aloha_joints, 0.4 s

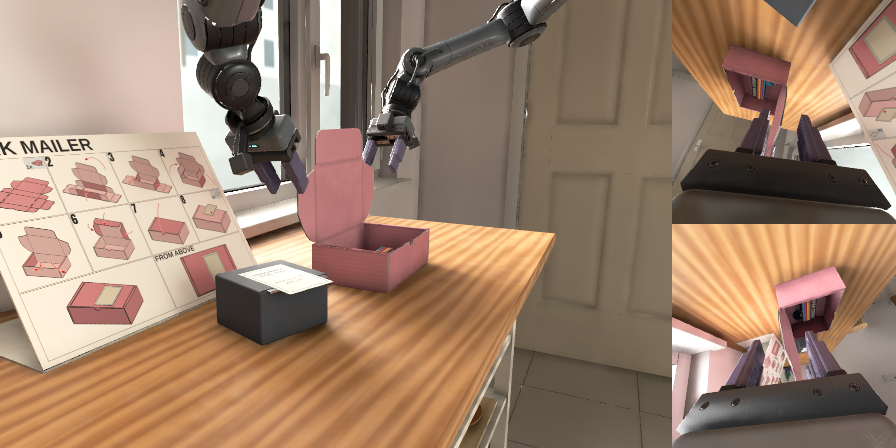R joints 59 49 -86 88 -47 17 38, 469 -152 928, -3 67 -75, -100 3 7, 58. L joints 65 59 -98 92 -38 22 40, 455 224 929, 2 -67 -75, 99 12 -7, 40. Torso joints 623. Base. Camera -38 922 1034, 49 -85 -20, -87 -50 0
[1.134, 1.028, -1.709, 1.608, -0.663, 0.379, 0.705, 0.43, 1.027, 0.855, -1.505, 1.541, -0.818, 0.290, 0.662, 0.62, 0.623, 0.000, 0.000, 0.000]

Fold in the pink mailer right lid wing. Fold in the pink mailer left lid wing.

[1.052, 0.968, -1.707, 1.597, -0.563, 0.294, 0.689, 0.43, 0.966, 0.788, -1.518, 1.501, -0.737, 0.229, 0.619, 0.58, 0.623, 0.000, 0.000, 0.000]
